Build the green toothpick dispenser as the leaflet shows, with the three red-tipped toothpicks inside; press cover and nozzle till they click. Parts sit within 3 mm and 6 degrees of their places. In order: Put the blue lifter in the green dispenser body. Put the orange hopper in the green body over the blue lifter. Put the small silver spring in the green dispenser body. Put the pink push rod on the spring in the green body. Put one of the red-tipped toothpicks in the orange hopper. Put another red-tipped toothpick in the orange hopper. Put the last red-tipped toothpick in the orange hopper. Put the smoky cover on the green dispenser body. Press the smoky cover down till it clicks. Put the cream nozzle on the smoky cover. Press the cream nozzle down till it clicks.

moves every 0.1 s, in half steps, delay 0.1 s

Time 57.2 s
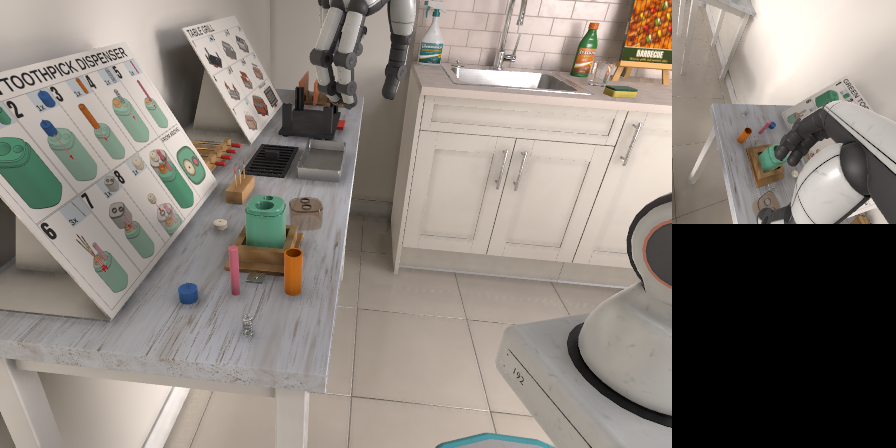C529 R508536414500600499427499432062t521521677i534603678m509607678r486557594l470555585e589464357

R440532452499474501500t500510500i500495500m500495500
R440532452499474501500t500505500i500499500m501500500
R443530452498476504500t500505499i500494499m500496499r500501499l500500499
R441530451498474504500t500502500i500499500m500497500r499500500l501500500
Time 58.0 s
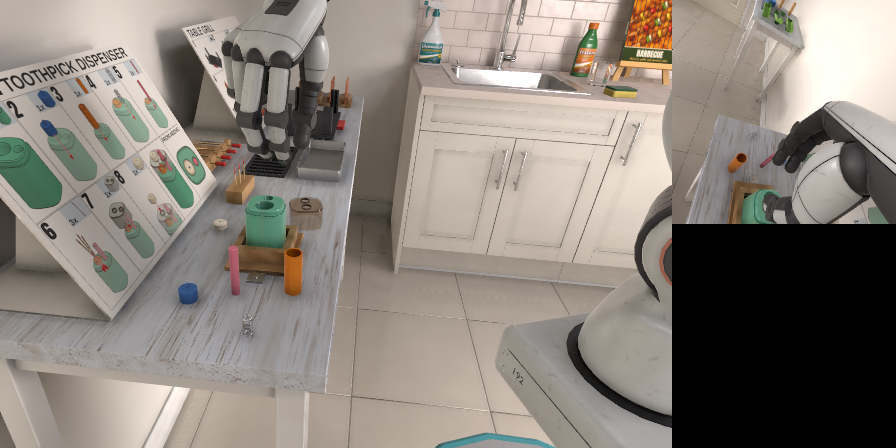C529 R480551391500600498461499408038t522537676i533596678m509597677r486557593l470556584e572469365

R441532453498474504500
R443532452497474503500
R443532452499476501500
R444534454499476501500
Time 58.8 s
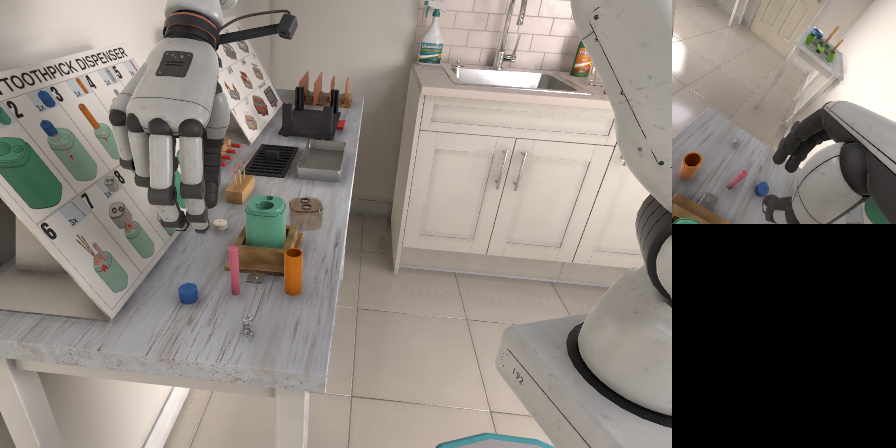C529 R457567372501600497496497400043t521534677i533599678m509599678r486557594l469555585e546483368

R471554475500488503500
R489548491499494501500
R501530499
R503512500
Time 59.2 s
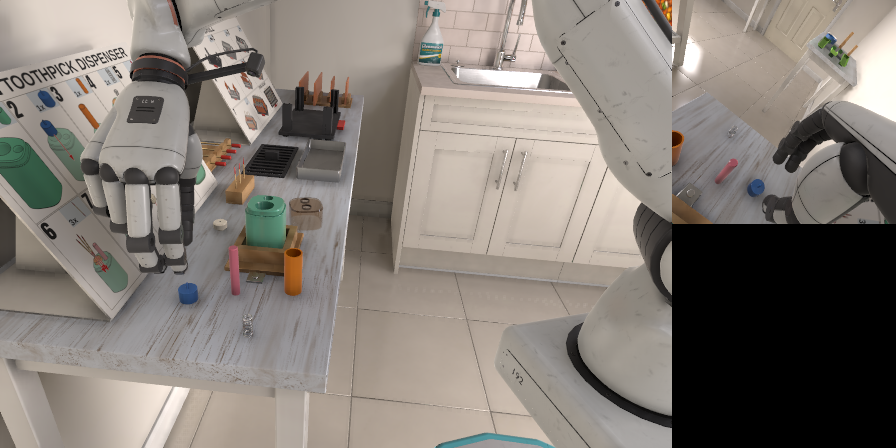C529 R453577369501600497502497400043t521534677i533599678m509599678r486557594l469555585e540488368

hold
hold
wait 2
R503496500
hold
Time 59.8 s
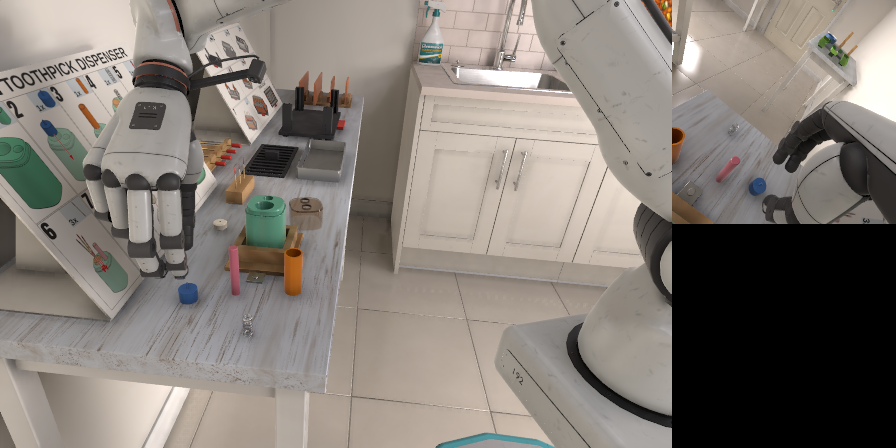C529 R453577369501600497502497400043t521534677i533599678m509599678r486557594l469555585e540488368

hold
hold
R511514498500500503500
R519530497
R516540496
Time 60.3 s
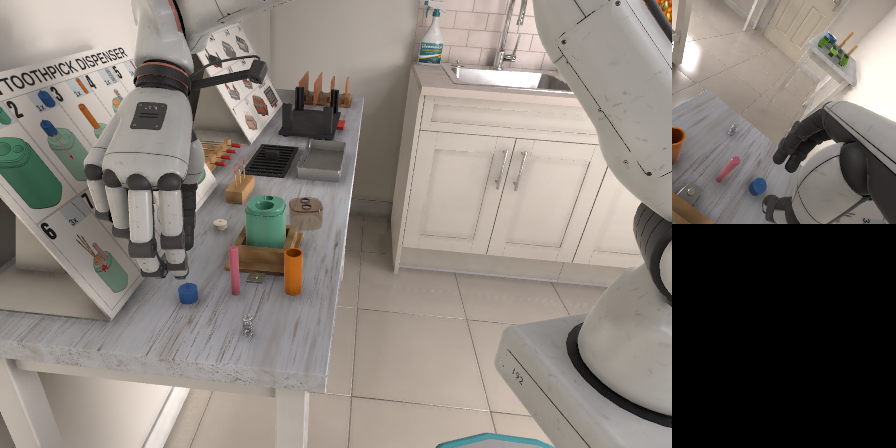C529 R454580368500600497502497400043t521534677i533599678m509599678r486557594l469555585e541487368

R506542497500502500500
R501538499
R503528500
R503514500
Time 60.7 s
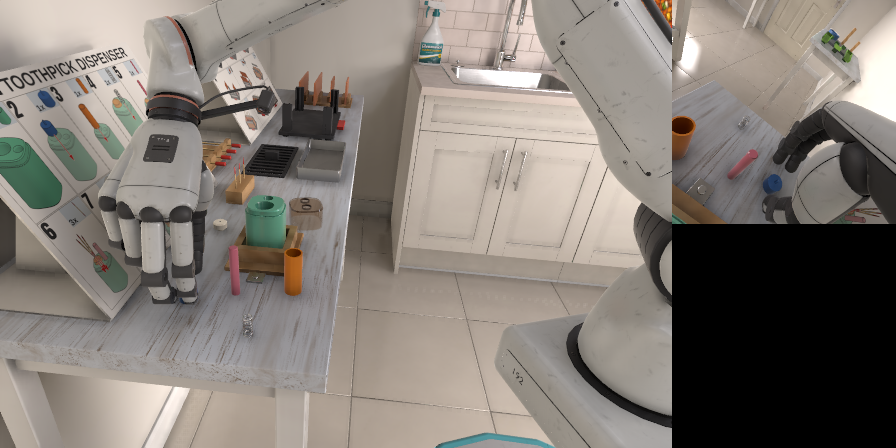C529 R455588368500600497501497400043t521534677i533599678m509599678r486557594l469555585e539488369

hold
hold
hold
Rt500505500i500496500m500496500
hold
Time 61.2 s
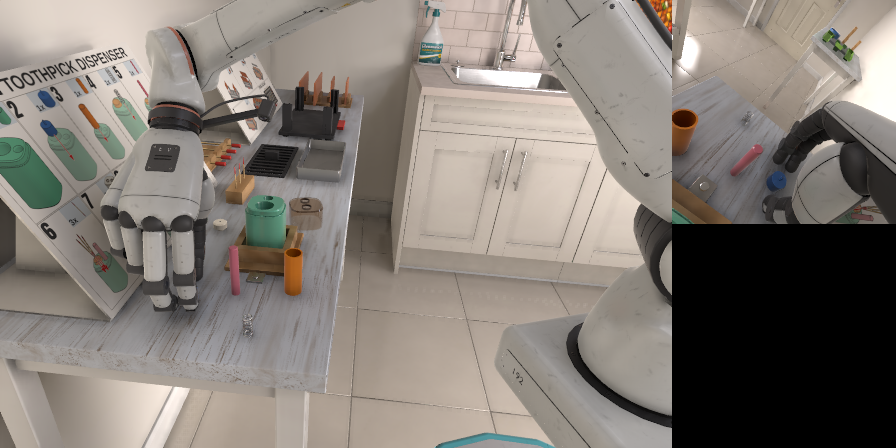C529 R455590368500600497501497400041t522535677i534598678m509598678r486557594l469555585e539488369

Rt500505500i500496500m500496500
Rt500504500i500496500m500496500
Rt500504500i500496500m500496500
Rt500504500i500495500m500496500
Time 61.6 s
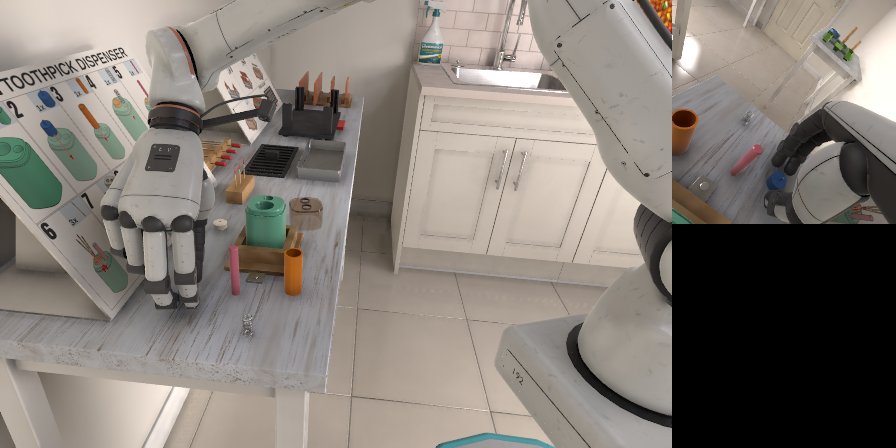C529 R455590368500600497501497400029t522542677i534592678m509592678r486557594l469555585e539488369

Rt500504500i500495500m500496500
Rt500504500i500495500m500496500
Rt499504500i500495500m500496500
Rt499504500i500495500m500496500
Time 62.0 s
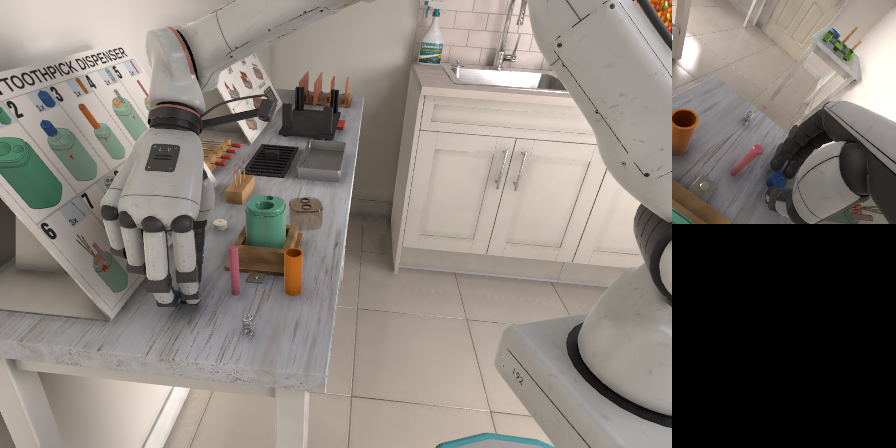C529 R455590368500600497501497400019t522546677i534586678m509587678r486557594l469555585e539488369

Rt500499500i500495500m500495500
Rt500502500i500499500m500499500
Rt501507498i499499499m500499499r500500498l501500498
Rt501512497i499498499m500499499r500500496l501501496
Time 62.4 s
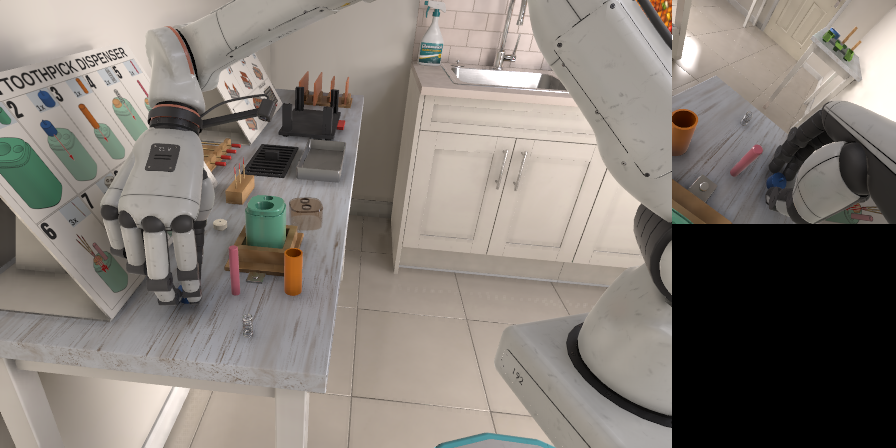C529 R455590368500600497501497400016t521547677i534585678m509586678r486557593l470556584e539488369

Ri499496498m500497498r500500496
Rt501510497i499494498m500495498r500500496l501501496
Rr500500496l501501496
Rr500501496
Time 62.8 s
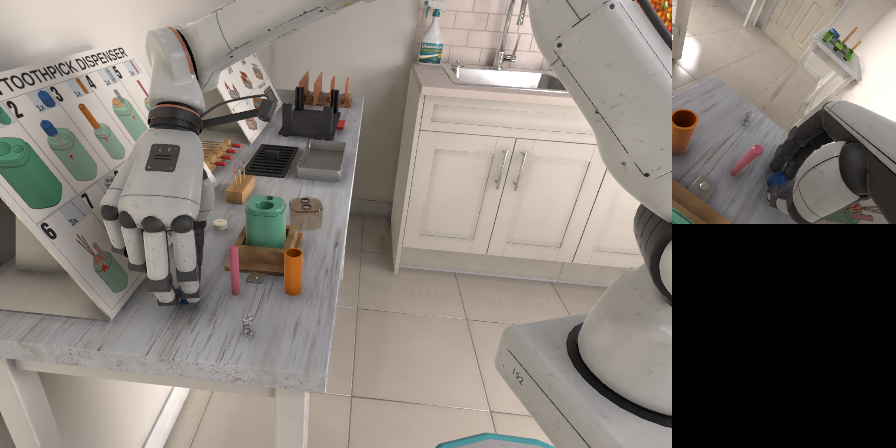C529 R455590368500600497501497400015t522549676i533585678m509586678r486557588l470557579e539488369

Rr500501496l500501497
R501488499r500501496l500501497
R501472499
R506450503r500501496l500501497
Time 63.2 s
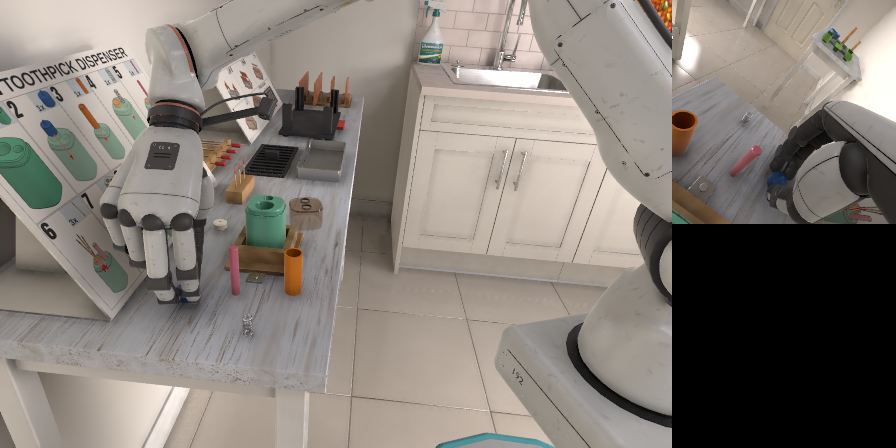C529 R455586368500600497501497400015t522548676i533585678m509586678r486558583l470558575e540488368

R512430510500504500500
R519416524500508500500
R530414535500512500500r499502499l500501499
R538418547500516500500
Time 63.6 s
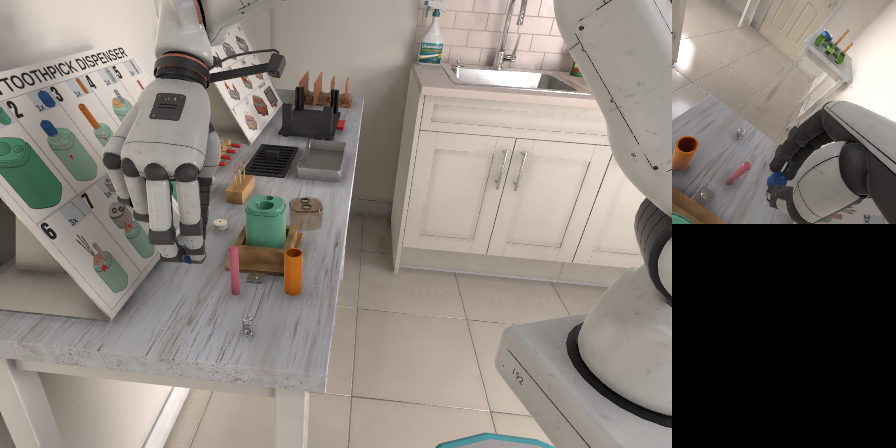C529 R458571373499600497496497400015t522548676i533585678m509586678r486559580l469559573e547482368

R544422554499520499500
R547428557499522499500t500509498r500502499
R550432560499522499500
R550440557499520499500
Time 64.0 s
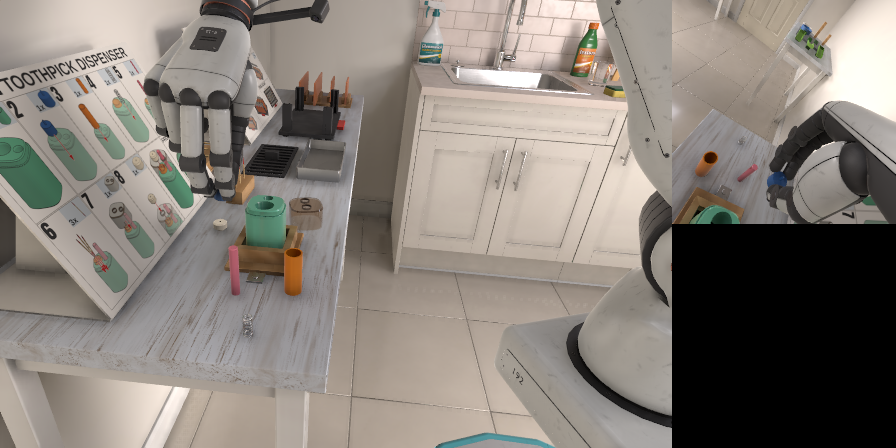C529 R468554386498600496480496402015t521548677i533584678m509586678r486561579l469560572e559475369

R547454555500518497500
R539478546501516499500
R527508532501512499500
R518532519
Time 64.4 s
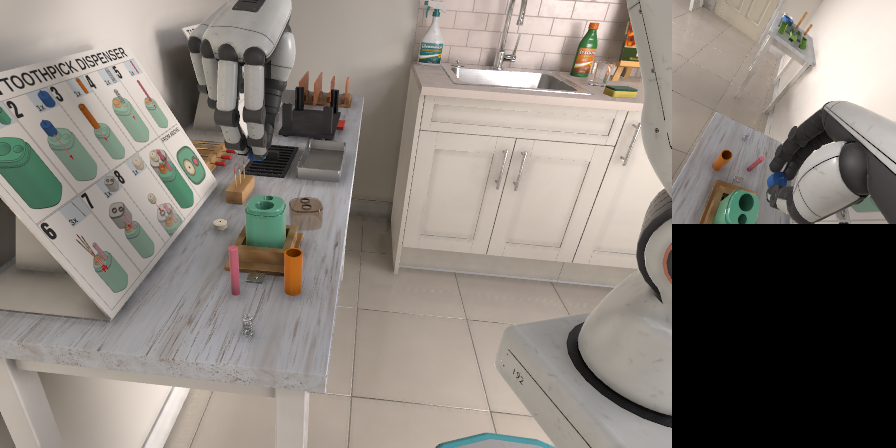C529 R476549396497600496468496405015t521548677i533584678m509586678r486561579l469560572e565472370

R507542507500502497500
R501534501
R501516499
R501500499501500501500
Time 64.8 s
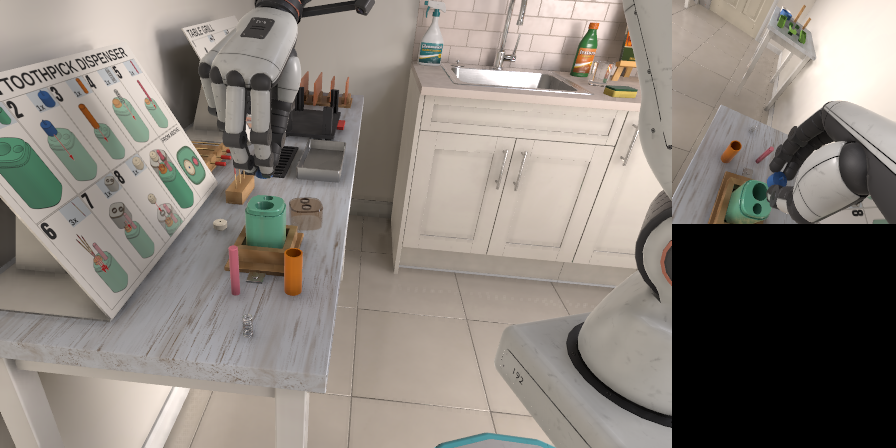C529 R477556397498600496467496406015t521548677i533584678m509586678r486561579l469560572e564473371

hold
R501498499
R501504499
R501512499
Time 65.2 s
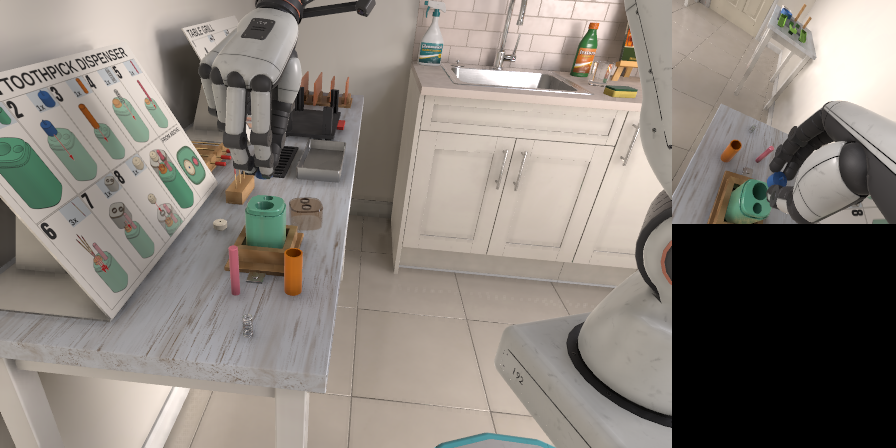C529 R477557397498600497467496406015t521548677i533584678m509586678r486561579l469560572e565473371

R501518499
R501520499
R501520499503500500500
R501518499
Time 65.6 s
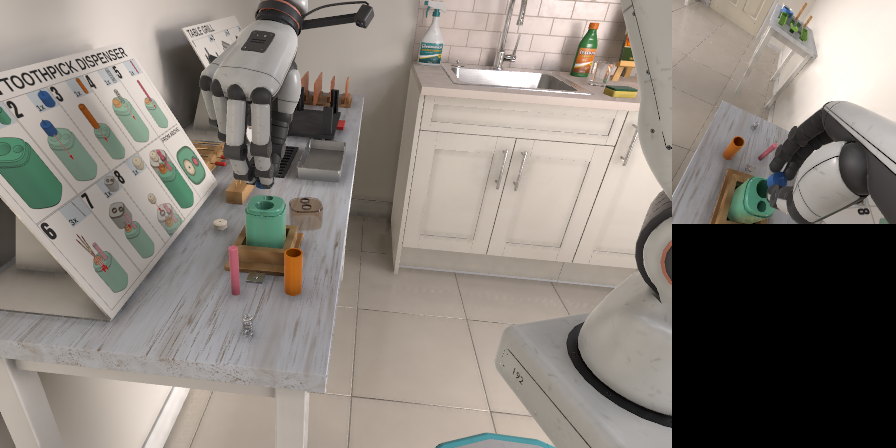C529 R476562397498600497467497406015t521548677i533584678m509586678r486561579l469560572e564473371

R501518499
R501518499
R501518499
R501516499
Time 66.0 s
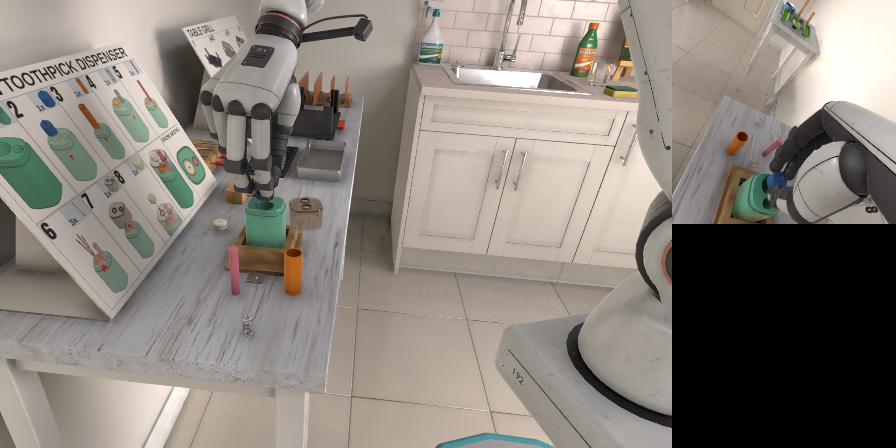C529 R476566397498600498467497406015t521548677i533584678m509586678r486561579l469560572e563474372

R501512499
R501512499
R501510499
hold
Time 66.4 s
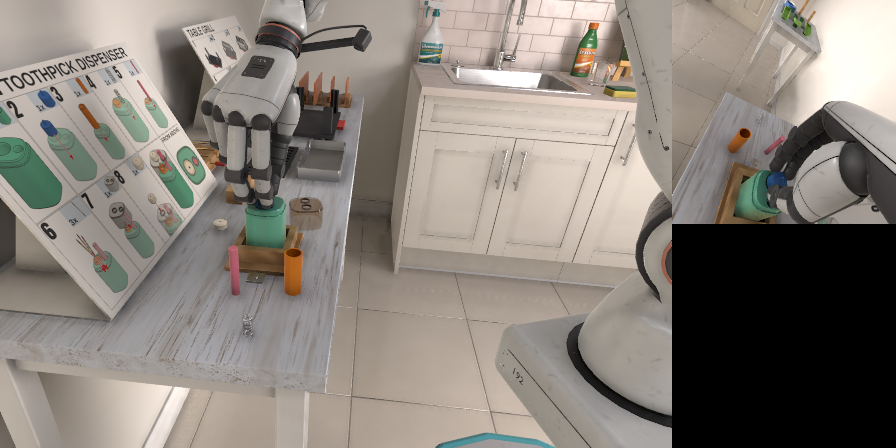C529 R476568397498600498467497406015t521548677i533584678m509586678r486561579l469560572e563474372

hold
hold
Rt501505498i500498499m500498499
Rt501500500i500499500m500499500
Rt500499500i500501500m500501500
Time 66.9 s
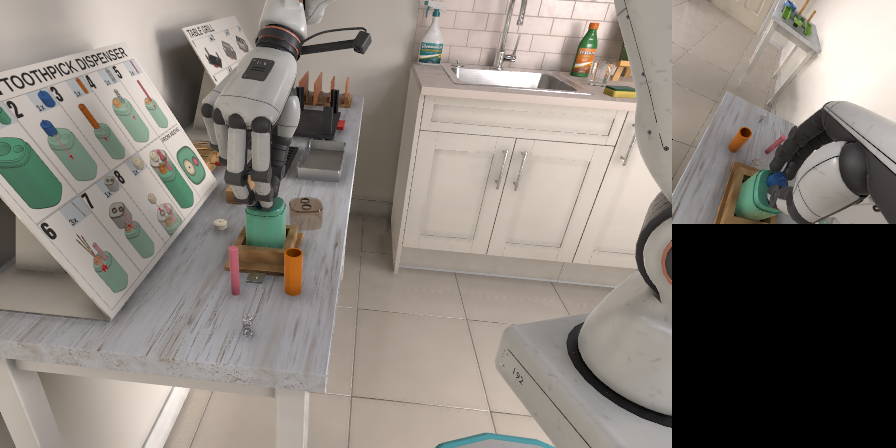C529 R476569397498600498467497406017t522547677i534585678m509586678r486561579l469560572e563474372

Rt500499500i500502500m500502500
Rt500498500i500503500m500503500
Rt500497500i500503500m500503500
Rt500492500i500508500m500508500r500497504l501497503
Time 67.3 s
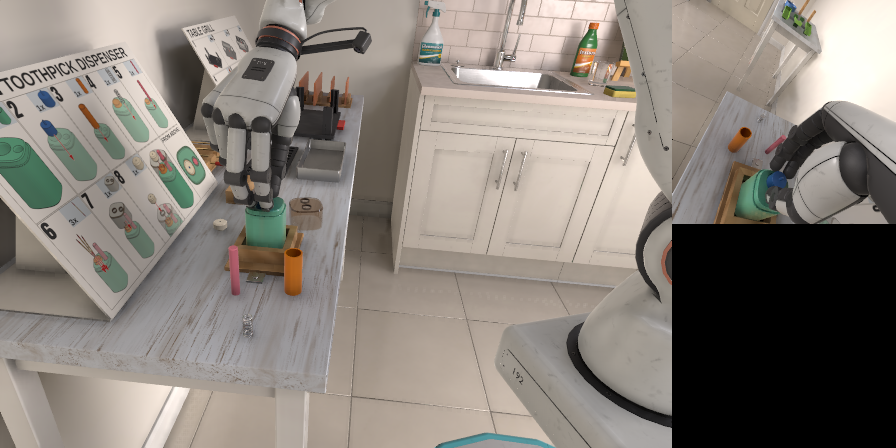C529 R476569397498600498467497406022t521545677i534588678m509589678r486561579l469560572e563474372

Rt500491500i500509500m500508500r500496505l500498504
Rr500497509l501497508
Rr500499507l501499505
Rr500499505
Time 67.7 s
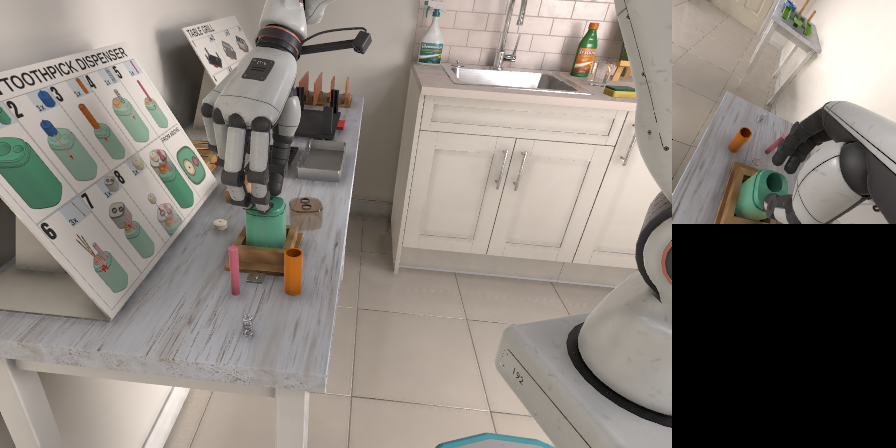C529 R476569397498600498467497406039t521536677i534597678m509597678r486557589l469556580e563474372

Rr500500503l500500502
Rr500500503l500500502
Rr500500503l500500502
R501490499l501500502
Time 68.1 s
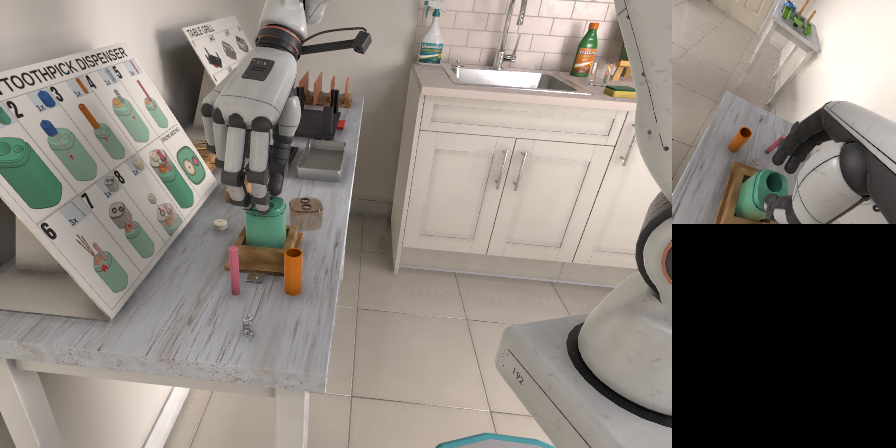C529 R476569397498600498467497406039t521536677i534597678m509597678r486557592l469556582e563474372

R501474499
R504458496r500500501l501499502
R508448490500502500500
R515450475500506500500
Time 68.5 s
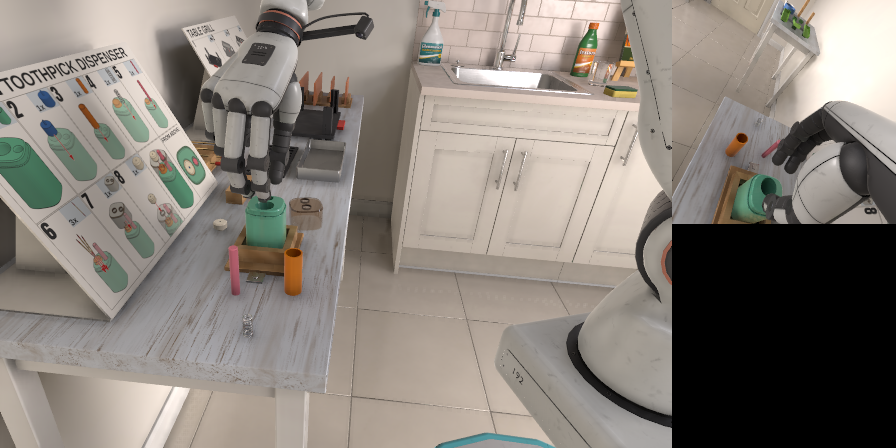C529 R477559396498600498466497406039t521536677i534597678m509597678r486557594l470555584e565473370

R526464454497510500500
R537482437496514501500
R545500424496518501500
R544518427496516501500
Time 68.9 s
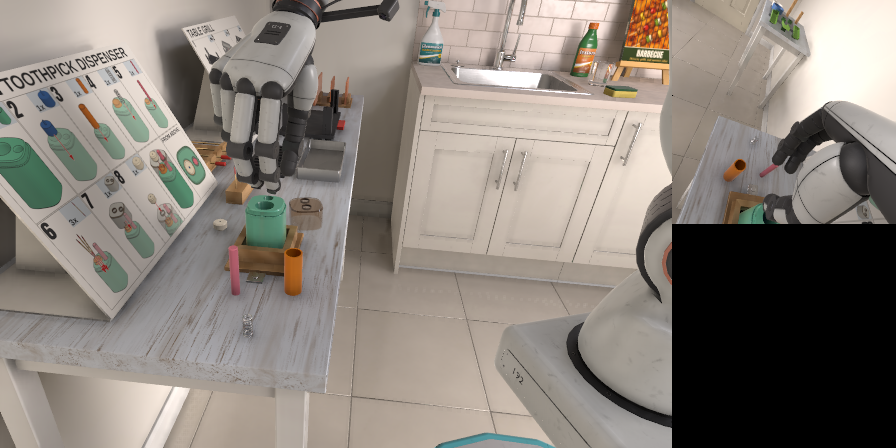C529 R484556384497600496457495410039t521536677i534597678m509597678r486557594l470555585e577467361

R534536445496512501500
R520546468496508501500
R509548486
R502534496
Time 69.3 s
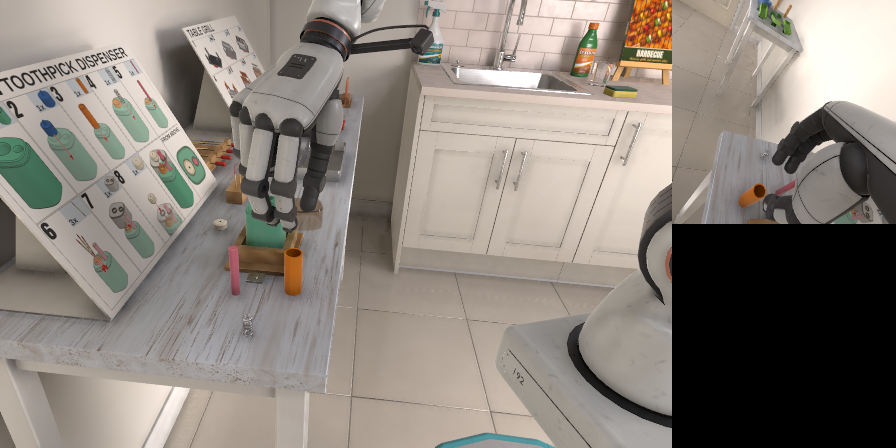C529 R489567376496600494451493413040t521536677i534597678m509597678r486557594l470555585e582465356

R501516499
hold
hold
hold
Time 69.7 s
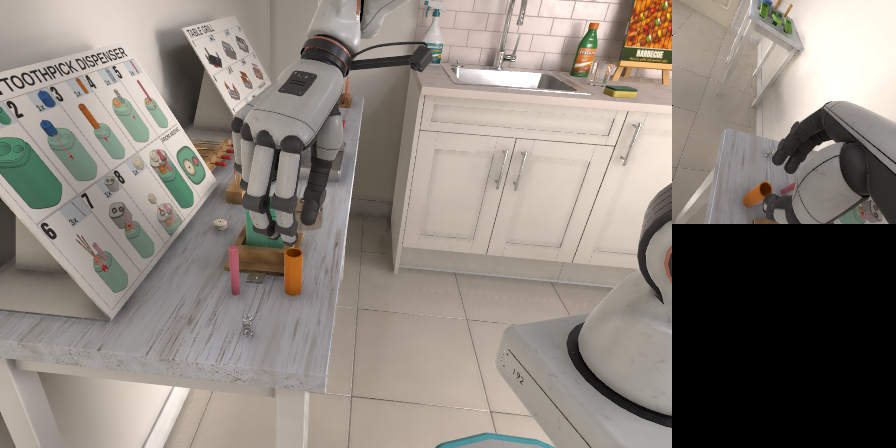C529 R489568375496600494451492413040t521536677i534597678m509597678r486557594l470555585e581465357

R500516500
R499534501
R499544501
R500544500
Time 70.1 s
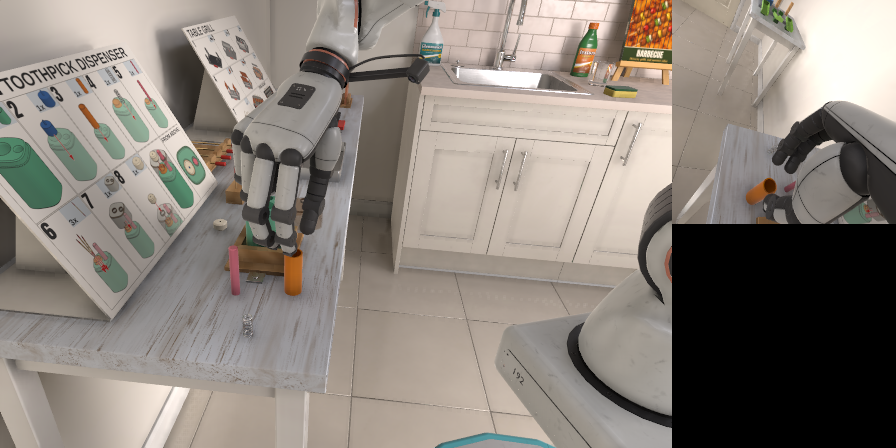C529 R489574376496600494451493413040t521536677i534597678m509597678r486557594l470555585e579466359

R501536499
R501526499
R501512499
R503504500
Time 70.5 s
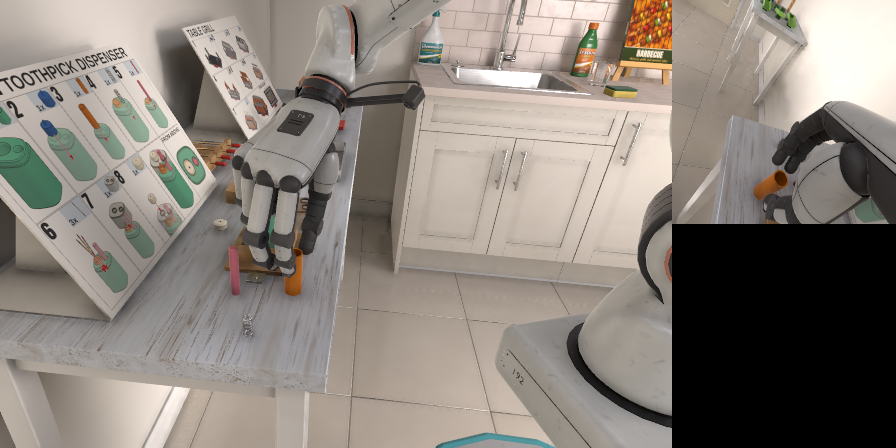C529 R489580376496600494451493413040t521536677i534597678m509597678r486557594l470555585e576467360

hold
hold
Rt500503500i500497500m500497500
Rt500506500i500495500m500495500
Ri500495500
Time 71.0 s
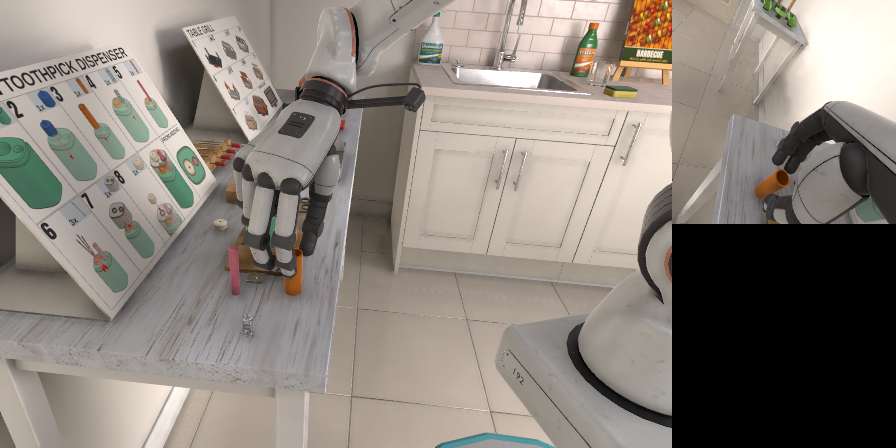C529 R489580376496600494451493413036t521537677i534595678m509595678r486557594l470555585e577467360

Rt500505500i500495500m500495500
Rt500504500i500495500m500495500
Rt500504500i500495500m500495500
Rt500504500i500495500m500495500
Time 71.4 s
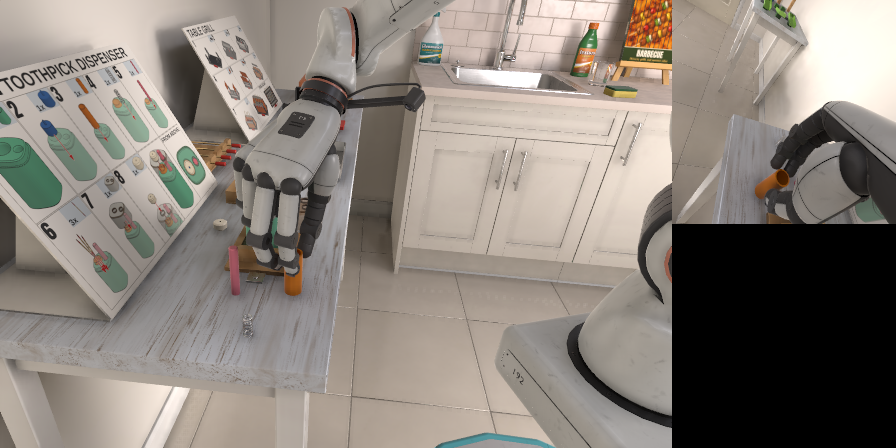C529 R489580376496600494451493413022t522544677i534587678m509588678r486557594l470555585e577467360

Rt500505500i500495500m500495500
Rt500501500i500495500m500495500
Rt500503499i500499499m500499499
Rt500507498i499498499m500499499r500501497l500501497
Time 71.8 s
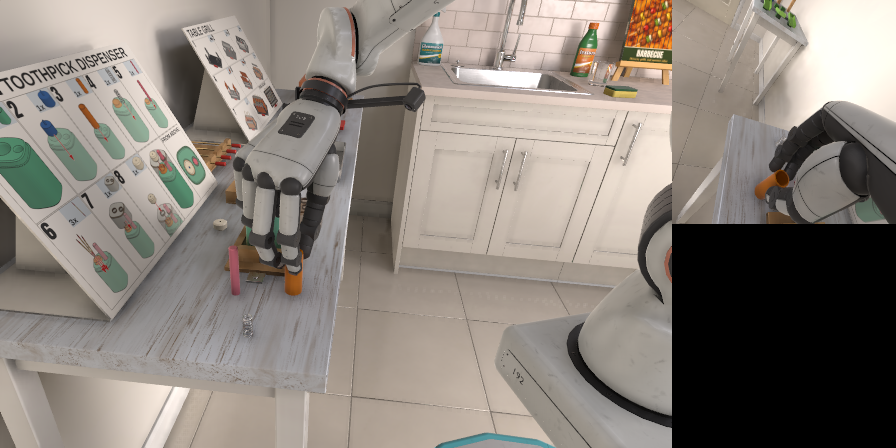C529 R489580376496600494451493413017t522545677i534584679m509584678r486557594l470555585e577467360

Rt500508498r500500496l501500496
Ri499497499m499497499r500500496l501501496
Ri499496499r500500496l501501496
Rr500500496
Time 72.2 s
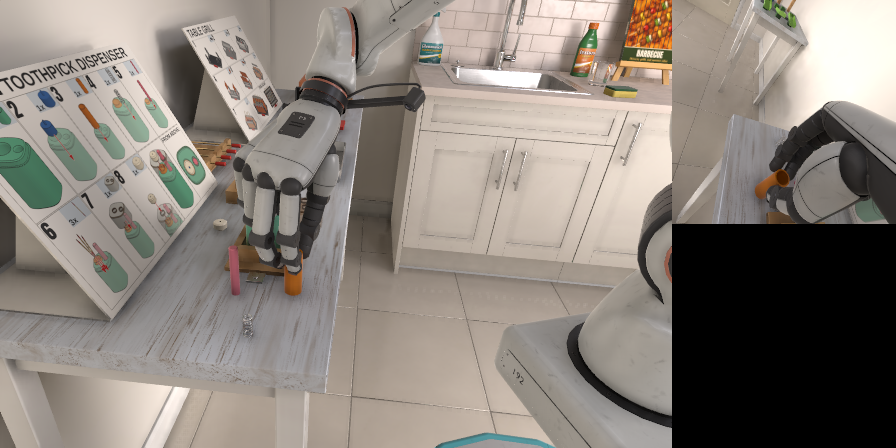C529 R489580376496600494451493413016t521547677i534585678m509585678r486557590l470556580e577467360

Rm500497499r500500496l500500497
Rt501506498r500501496l500501497
R500496500
R500482500r499501497l500501498
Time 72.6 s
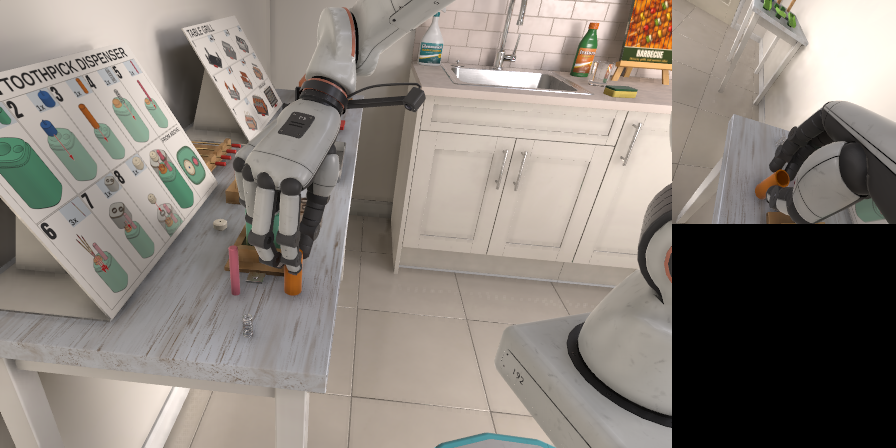C529 R489580376496600494451493413016t521547676i533584678m509585678r487557585l470558576e577467360

R500464500
R497442506r499502498l500501499
R492422512
R483414523
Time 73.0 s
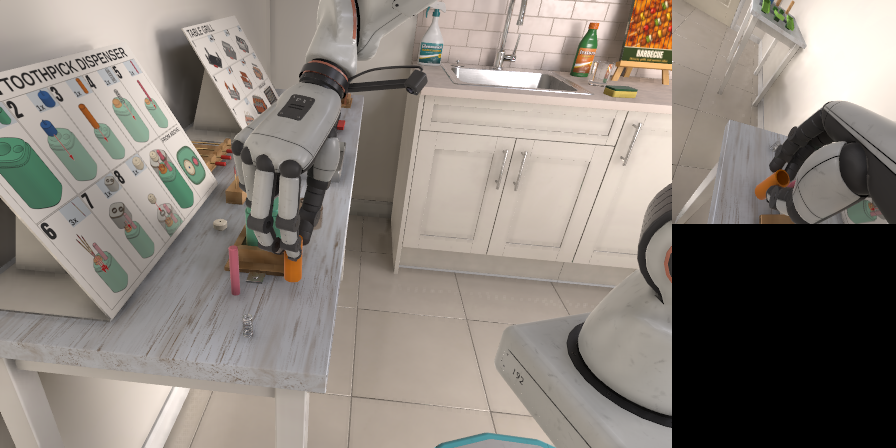C529 R488571377496600494451493413016t522547676i534584678m509585678r486559582l469559574e580466358

R474412537
R468416551
R468426559500500497500
R469446558
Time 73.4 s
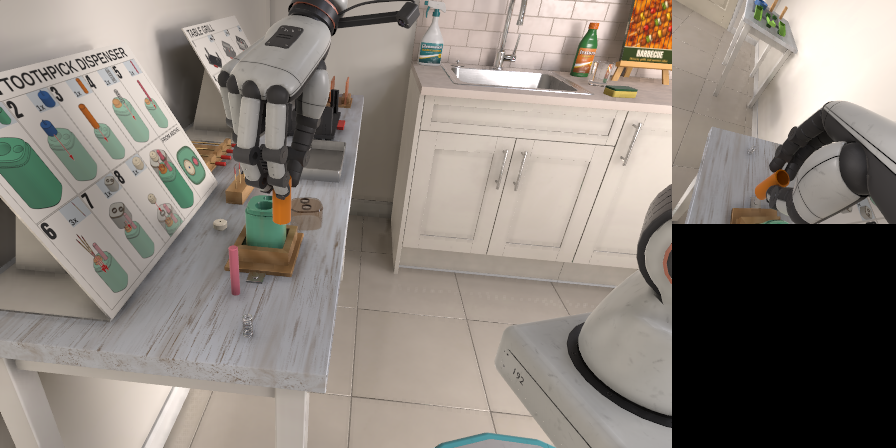C529 R483552385496600494451493413016t522547676i533584678m509585678r486559582l469559574e577467362

R472466555
R481498542501500499500
R486524529
R492540515
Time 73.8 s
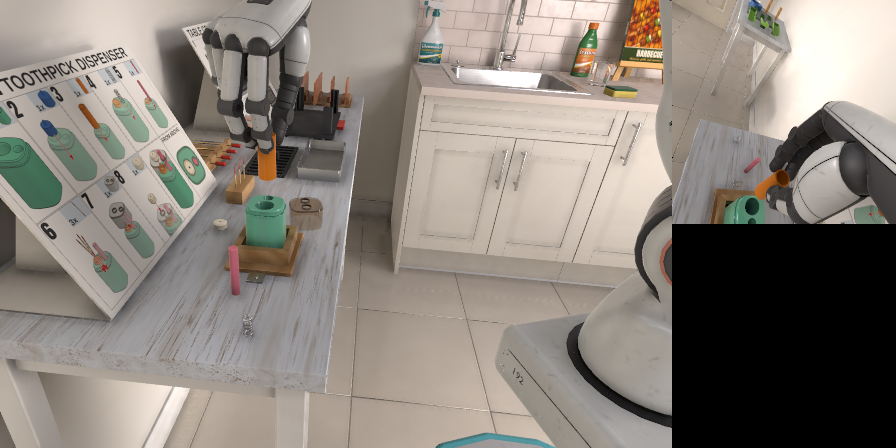C529 R477549396497600494452493413016t522547676i533584678m509585678r486559582l469559574e570470368

R498540504
R501526499
hold
hold
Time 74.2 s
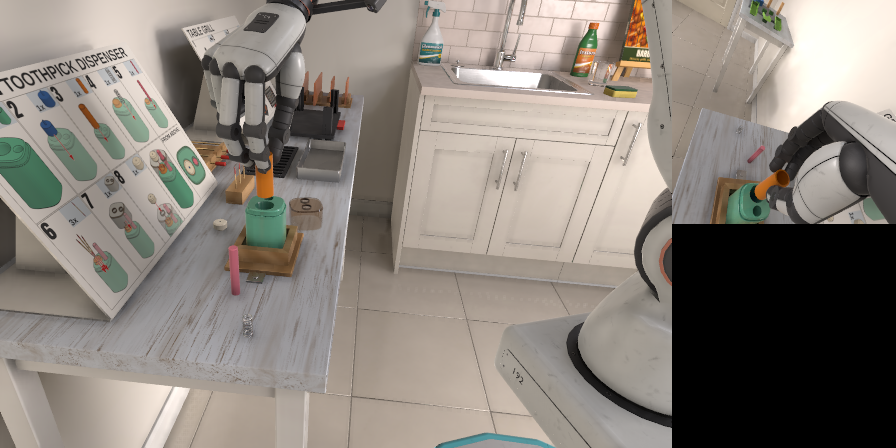C529 R476555397497600494451494413016t522547676i533584678m509585678r486559582l469559574e569471369

hold
R503506500500500503500
R503516500498500504500
R503518500497500503500
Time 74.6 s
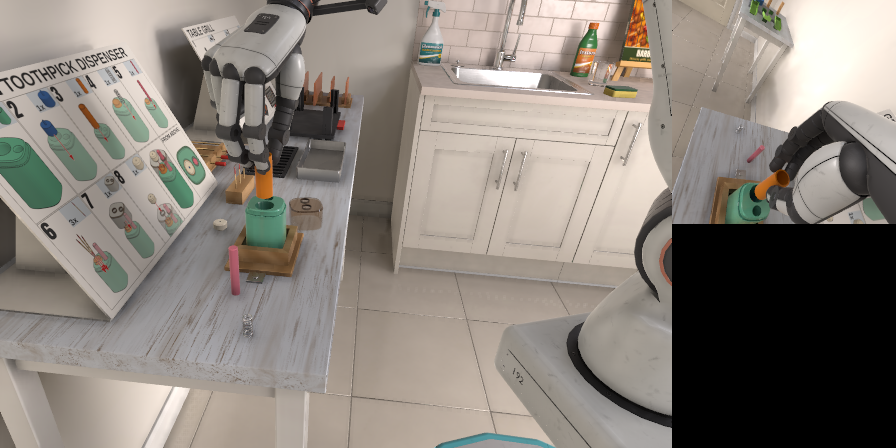C529 R476556397496600494452493413016t522547676i533584678m509585678r486559582l469559574e569471369

R501514499
R501514499
R501520499
R501528499
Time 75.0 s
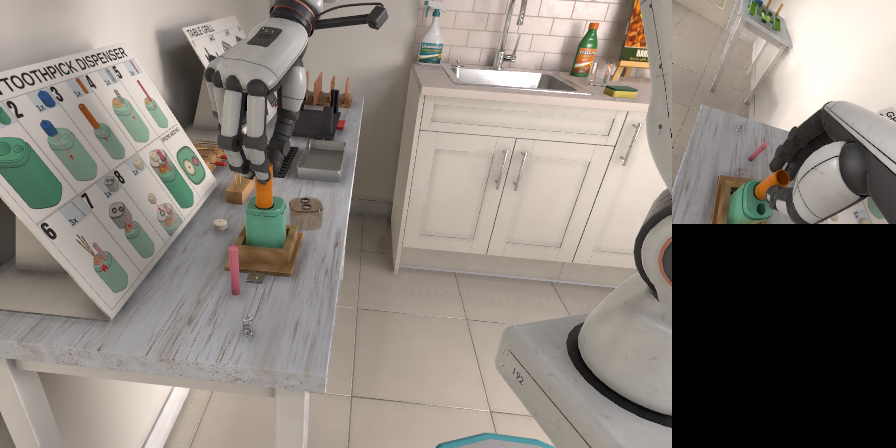C529 R476559397495600493452491413016t522547676i533584678m509585678r486559582l469559574e568471370

R501532499
R501530499
R501526499
R501516499
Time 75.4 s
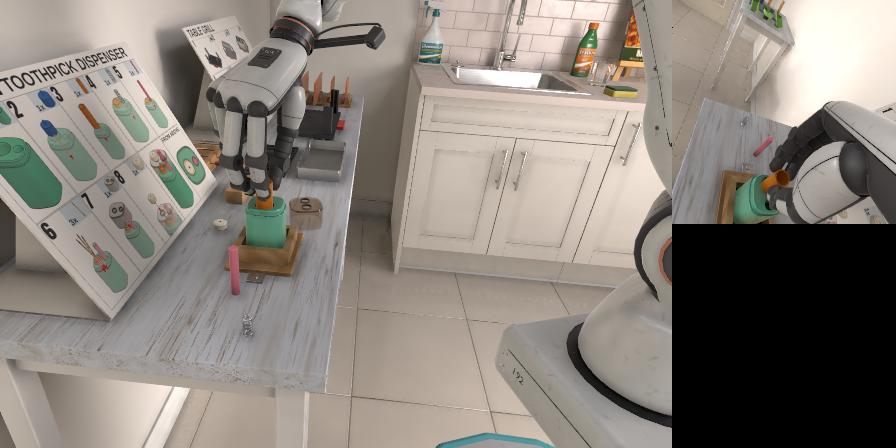C529 R476566397496600493451491413016t522547676i533584678m509585678r486559582l469559574e567472371

hold
Rt500506499r500501499
hold
Rt500504499i500497499
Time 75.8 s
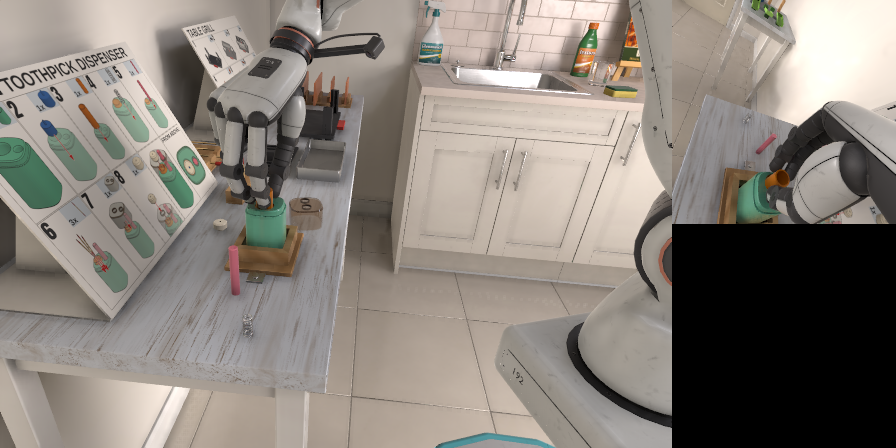C529 R476568397495600493452492413016t521547676i533584678m509585678r486560582l469559574e566472371

Rt500502500i500499500m500499500
Rt500500499i500501500m500501500r500499500
Rt500499500i500502500m500502500
Rt500498500i500502500m500502500
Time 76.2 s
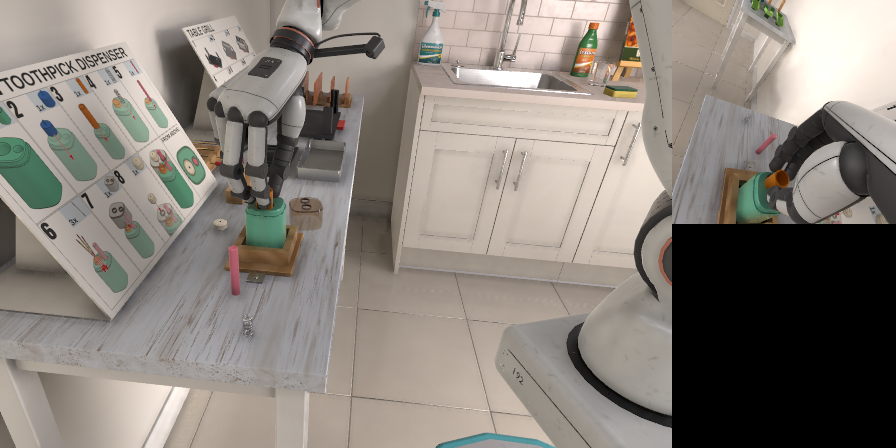C529 R476568397495600493452492413018t521546676i534585678m509586678r486559582l469559574e566472371

Rt500497500i500503500m500503500
Rt500495500i500507500m500506500r500500502l500499502
Rt500494500i500508500m500508500r500499503l500498505
Rr500498509l500499505
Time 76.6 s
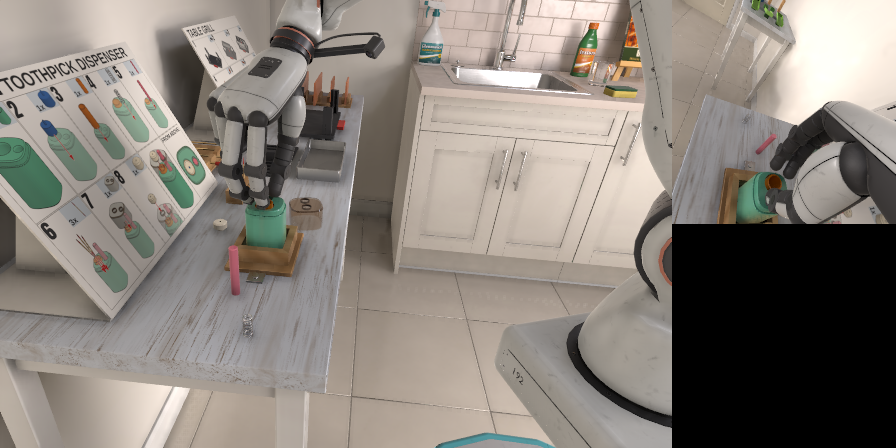C529 R476568397495600493452492413028t521542677i534591678m509591678r486559583l469558575e566472371

Rr500499507l501498507
Rr500499506l501498504
Rr500500503l501499504
Rr500500503
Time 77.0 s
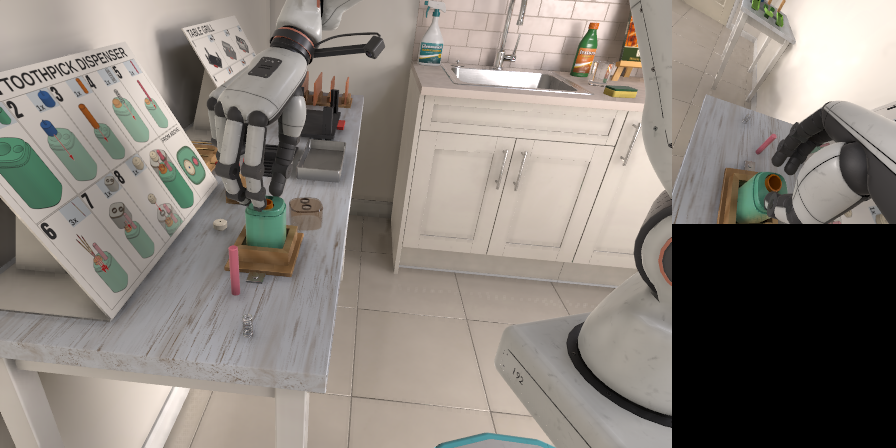C529 R476568397495600493452492413035t521538677i534595678m509595678r486557592l470555583e566472371

hold
R501496499
R501482499
R501466499
R502450496
